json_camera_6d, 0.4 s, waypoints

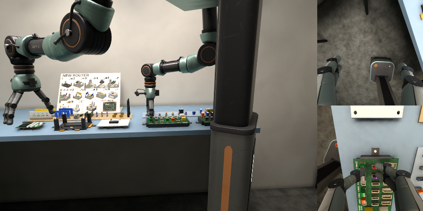R -42 48 1050, 1 97 22, -11 -22 97, 21, tips 0 -19 145, 12 19 147, -12 19 147. L -457 34 701, 1 98 21, 49 -19 85, 126, tips 0 75 145, 12 -74 147, -12 -74 147. Base. Camera 334, -1 -98 -21
{"right": {"position": [-0.042, 0.048, 1.050], "rotation": [-0.994, 0.034, -0.106, -0.111, -0.222, 0.969], "gripper": 0.021, "thumb": [0.000, -0.019, 0.145], "index": [0.012, 0.019, 0.147], "middle": [-0.012, 0.019, 0.147]}, "left": {"position": [-0.457, 0.034, 0.701], "rotation": [-0.873, -0.093, 0.478, 0.487, -0.192, 0.852], "gripper": 0.126, "thumb": [0.000, 0.075, 0.145], "index": [0.012, -0.074, 0.147], "middle": [-0.012, -0.074, 0.147]}, "base": [0.000, 0.000, 0.000]}

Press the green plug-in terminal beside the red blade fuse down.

{"right": {"position": [-0.037, 0.068, 1.051], "rotation": [-0.994, 0.035, -0.106, -0.111, -0.223, 0.968], "gripper": 0.021, "thumb": [0.000, -0.020, 0.146], "index": [0.012, 0.018, 0.147], "middle": [-0.012, 0.019, 0.147]}, "left": {"position": [-0.457, 0.034, 0.700], "rotation": [-0.873, -0.094, 0.478, 0.487, -0.192, 0.852], "gripper": 0.126, "thumb": [0.000, 0.075, 0.145], "index": [0.012, -0.074, 0.147], "middle": [-0.012, -0.074, 0.147]}, "base": [0.000, 0.000, 0.000]}
